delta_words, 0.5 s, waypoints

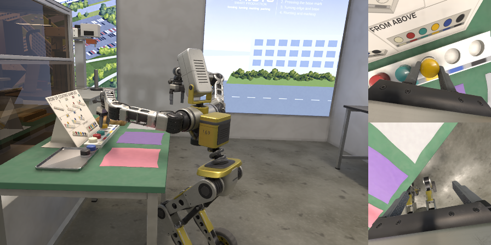R -39 256 1770, 0 100 0, 59 0 81, 110. L -487 394 1579, -18 98 10, 49 0 87, 43. Base. Camera 460, 1 22 98, 100 -5 0

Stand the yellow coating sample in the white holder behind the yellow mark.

R right 0 L down 7 tipaway 0 close 10 B500500500
